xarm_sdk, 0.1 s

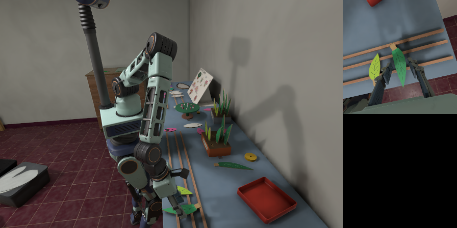R 94 -494 856, 33 -11 -94, -32 -95 0, 53. Base. Camera -93 -897 1460, 34 83 -43, 92 -40 -4
arm.set_servo_cartesian([93.5, -493.8, 856.4, 179.9, -20.4, -18.5])
arm.set_gripper_position(327)
base.move(0.0, 0.0, 0.0)

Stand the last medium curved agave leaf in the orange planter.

arm.set_servo_cartesian([90.0, -494.4, 857.4, 179.6, -34.9, -18.3])
base.move(0.0, 0.1, 0.0)
